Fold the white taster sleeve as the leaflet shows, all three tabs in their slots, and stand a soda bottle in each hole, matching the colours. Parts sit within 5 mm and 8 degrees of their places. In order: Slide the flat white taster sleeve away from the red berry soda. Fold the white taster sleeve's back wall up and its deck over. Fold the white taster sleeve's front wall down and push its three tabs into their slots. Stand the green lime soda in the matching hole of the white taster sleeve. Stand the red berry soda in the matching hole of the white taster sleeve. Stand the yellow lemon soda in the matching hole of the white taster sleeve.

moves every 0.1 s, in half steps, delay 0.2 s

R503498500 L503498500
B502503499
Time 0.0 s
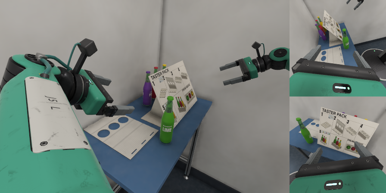C527 R593558423418547533521470593110e690535328 L481549346552545572563537432110e510529233

B508510498
B516520495
B524530493
B530539491
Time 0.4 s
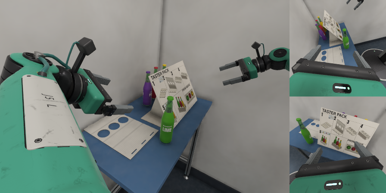C527 R590558422418546533521471593110e685535326 L478548346553545572562537431110e504529232

R492498494 B535545489
B538549488
B540550488
B539550488
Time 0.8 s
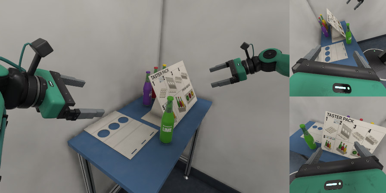C527 R574558414419547536524470593110e671535318 L460549341555545571561537429110e488529228

B537547488
B533543489
B528536491
B522528494
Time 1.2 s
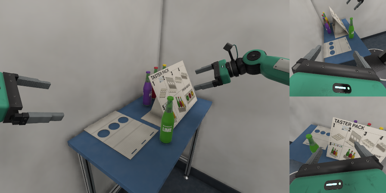C527 R551558405421547539527470592110e642535303 L434549336558545568558537427110e455529222

B514518496
hold
hold
hold
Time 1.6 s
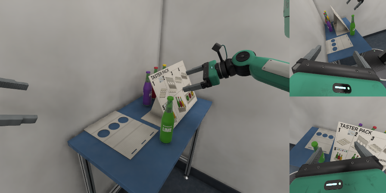C527 R543558402421547540529470591110e633535299 L425549335559545568557537426110e445529220

hold
hold
hold
hold
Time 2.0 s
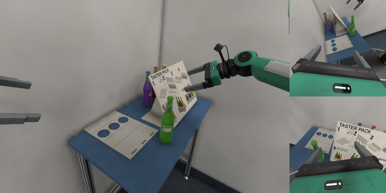C527 R544558402421547540529471591110e632535299 L426549335558545568557537426110e445529220

hold
hold
hold
hold
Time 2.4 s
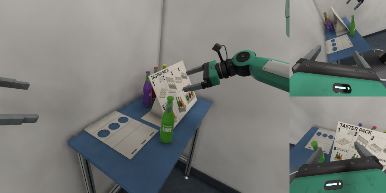C527 R544558402421547540529470591110e632535299 L426549335558545568557537426110e445529220

R477496501502494494494 L524504505498494499490
R453494501502488487482 L549510511496488495471
R433494501504484481500 L571522514494482491500
R423496501504482478488 L580530518494478491476
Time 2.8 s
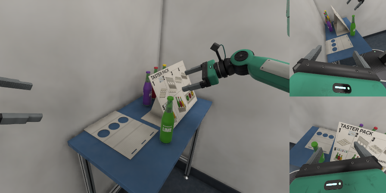C527 R539557402422550537523468592092e630538303 L431550336556545569560535428085e447531218

R412500503503478475500 L585542519493476490500
R409506504504476474488 L585550519493476490480
R409512504504478474500 L579558517493476490500
R410518502504478474489 L574566516493476490480
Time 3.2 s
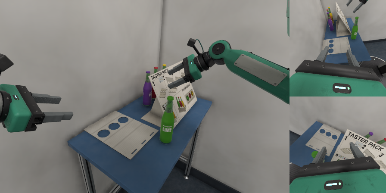C527 R523558403426561528506464593071e622545314 L446557339548545575572527437052e455536214

R410524499504476474500 L568572515491474491500e567536496
R413528501504476474488 L565578512491474491485
R416534501504478474500 L558582512493476490500
R417538502504478474488 L552588510493476490495
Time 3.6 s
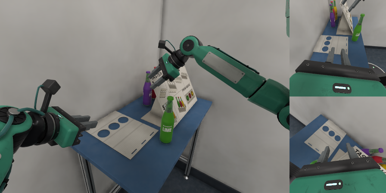C527 R501564404437576518480462590045e603553338 L462574343536547580586517452003e471545211

R420544502504476474500 L546590508493474490500
R423548501503476475489e425494567 L540592506491474491500
R428554500503478475500 L529592504491476491500
R433560501504478474497 L522590504491478491500
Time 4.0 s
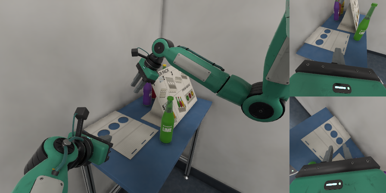C527 R486572405449585512461465585023e590554349 L471592345526549583593509466000e482549211

R438566500506476475500 L513578502493480493500
R441570500506476475500 L508562499495484494500
R450574498504478474500 L502534497
R457578499503478475500
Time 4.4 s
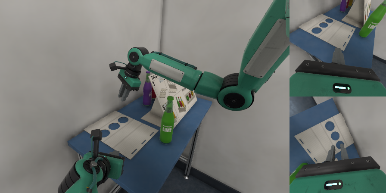C527 R471586406465593507441472575018e574551360 L475610347516552584598501480000e492553215

R468580499505478476500 L501500498
R478580499505478476500
R488570499504482481500
R494554498503486485500
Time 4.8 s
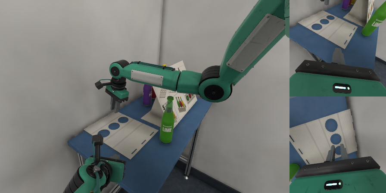C527 R462606407485599505423485562018e556546367 L475613346515553584598500482000e494553217

R498528499503492492500
R501508498
hold
hold
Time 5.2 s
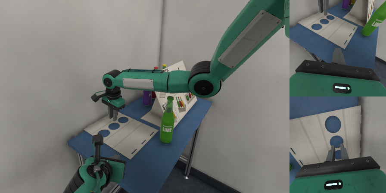C527 R461614407492599506418490557018e550544367 L475613346515553583598500482000e494553217

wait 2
R501496498 L501496498
L501496498500498500500
R502496497
Re497496508 L501498498500500500500
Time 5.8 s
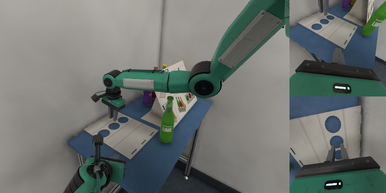C527 R461614407491599506419489557018e550544367 L475613346515553583598500482000e494553216

L501498498
hold
R502506501498500499500
R502520501496500495500
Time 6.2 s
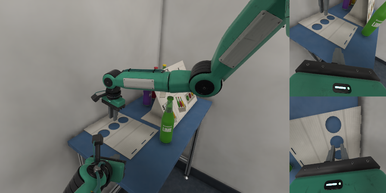C527 R461614407491599506419489557018e551543368 L475612346515553584598500483000e494553217

R502532501494500491503
R503542500493500490500
R502540501494500491500
R503532500496500495500
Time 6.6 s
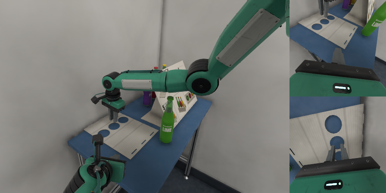C527 R461619407496600503418495557022e545541369 L475613346515553583598500483000e494553217

R504522498
R502514497498500499500
R501506498500500500535
hold
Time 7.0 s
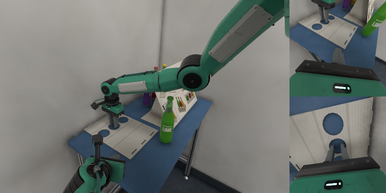C527 R462626408499600500418499557021e540538369 L475613346515553583598500483000e494553216

R502500497
R502498494
R500498483
R498498472
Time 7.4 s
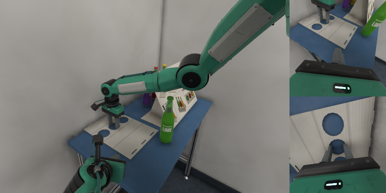C527 R461626407499600500418500558038e540538369 L475613346515553583598500483000e494553217

R496498460
R495498455
R495498455
R495498452
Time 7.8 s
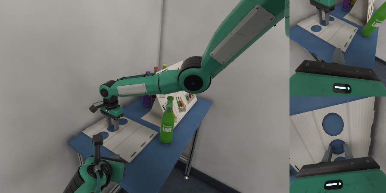C527 R460626401499600500418499557037e542541365 L475613346515553583598500483000e494553216

R495498452
R497498453
R496498458
R495498462
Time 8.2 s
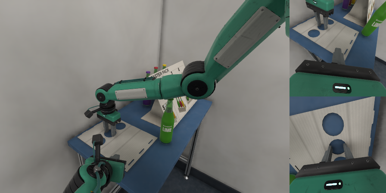C527 R459626391499600500418499557037e543543360 L475613346515553583598500483000e494553217

R499498474
hold
R501498498
R500498500500500500490
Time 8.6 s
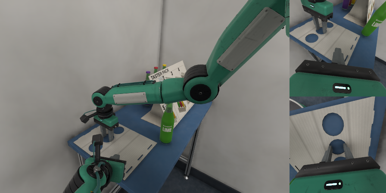C527 R458626385499600500418499557037e543544357 L475613346515553584598500483000e494553217

R501498498500500500490
R501498498500500500490
R503498500500500500496
R503496500
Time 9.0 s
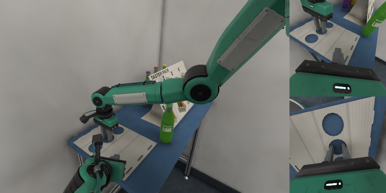C527 R458627385499600500418499557027e543544357 L475613346515553583598500483000e494553217

R503488500
R500478500500500500505
R498474503e499496512
R490472507502500501525
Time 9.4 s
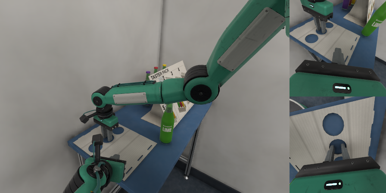C527 R458626385499600500418499557023e543544357 L475613346515553583598500483000e494553217

R480478515
R469486519500500503531
R463490525502500504500
R461490526502500504523
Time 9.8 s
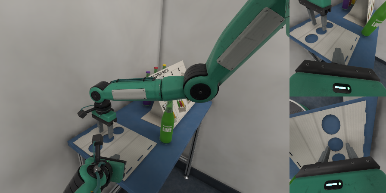C527 R455621386499600501418499557054e542543359 L475612346515553583598500483000e494553217

R465490524502500504500
R473492517503500502500
R486496510
hold
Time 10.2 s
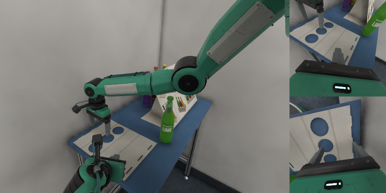C527 R447619392497600502418496557097e534538362 L475613346515553583598500483000e494553217

R503498500
hold
hold
hold
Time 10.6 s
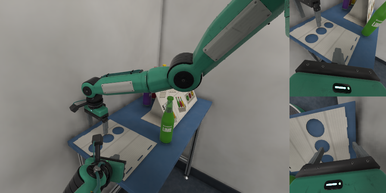C527 R445619393496600503418495557097e531536362 L475612346515553584598500483000e494553216

hold
R504498501
hold
R503498500
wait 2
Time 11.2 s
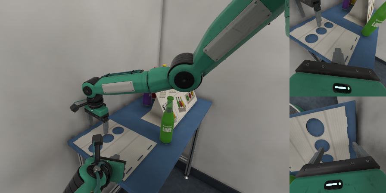C527 R446619394496600503418495557097e532536362 L475613346515553583598500483000e494553216

R499510502498500499500 L500514500e505502511
R496520502495500497500 L500530500
R495522504496498495500 L500540500
R497520500498498496500 L499538502500498500500
R500516500 L500530500
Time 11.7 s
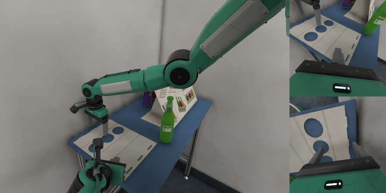C527 R445622394498600501418498557097e528534363 L475617346515553584598500482000e495553218

R503512500 L501522498
R504508498 L501516498
R504506498 L502512501
hold
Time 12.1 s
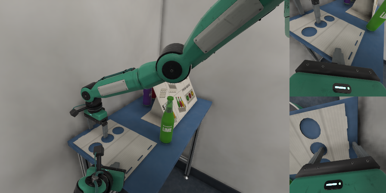C527 R444626395499600500418499557097e523530364 L474623347514553584599500483000e495554221

L502512497
hold
hold
R501502498
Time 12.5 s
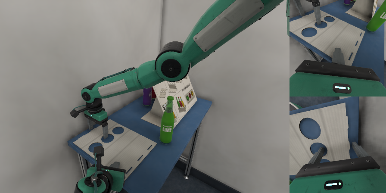C527 R444627395499600501418499557097e521528364 L474623347514552584599500483000e495554222

R501502498500500500460
R501504498500500500460
R501504498500500500460
R502500501500500500504 L500500500500500500500
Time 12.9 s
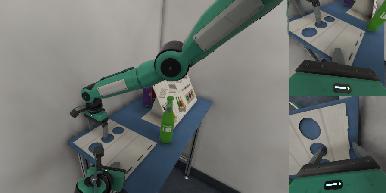C527 R444626395499600501418499557078e521528364 L474623347514552585599500483000e495554222

hold
hold
hold
hold
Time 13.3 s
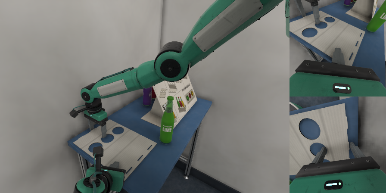C527 R444627395499600501418499557082e521529364 L474623347514551585599500484000e495554222

R504500498500500500497 L504504498
R504500498500500500460 L503508500
R504500498500500500460
R503500500500500500490 L502508497
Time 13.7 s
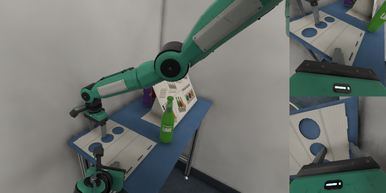C527 R444627395499600501418499557078e521528364 L474623348514551585599500484000e495554223

R503500500500500500490
R503500500500500500490
hold
hold
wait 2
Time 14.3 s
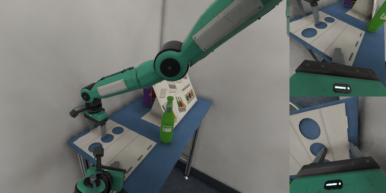C527 R444627395500600501418499557077e521528364 L474623348514551585599500484000e495554223

R504484501506500509500 L502510497
R504466501512500518500 L502512497
R510452500516500526500 L503512495
R511446498519500528500 L505512493
R515444496521500530500
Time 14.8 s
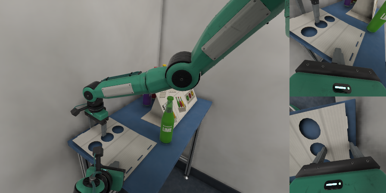C527 R445621394488599508419486556077e535539361 L474623348514550585599500484000e495554223

R515446493521498530500
R517448490519498528500
R520448490521498530500
R522450486521498530500e579522483
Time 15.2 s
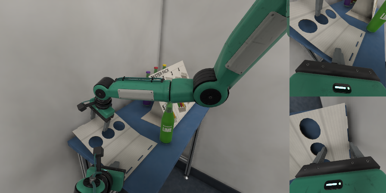C527 R448610393467591523425459553077e555549356 L474623348514550585599500484000e495554223

R525452486521498530500e579518483
R529454484519498528500e574516476
R530456482519498528500e573514471
R534460480520498527500e572510465
